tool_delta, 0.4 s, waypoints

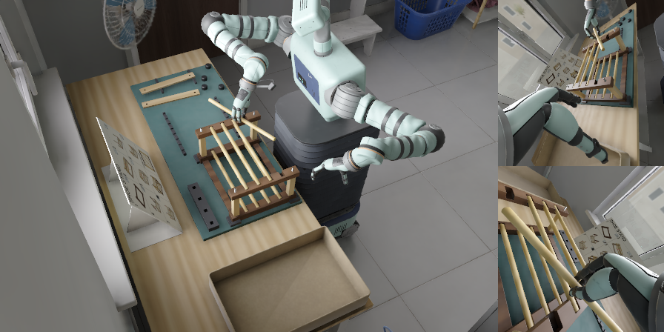R -11 1268 1304, 0 100 1, -64 1 -77, 9, tips 12 30 105, 18 52 107, 4 52 108. L 276 1208 968, 0 100 0, 97 0 -26, 81, tips 13 10 103, 18 -89 104, 3 -90 105. Base. Camera 1489, 1 76 64, 100 -1 0

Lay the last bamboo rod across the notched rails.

R598517501499501538491t501510497i500495499m500495498 L500500500500500500500
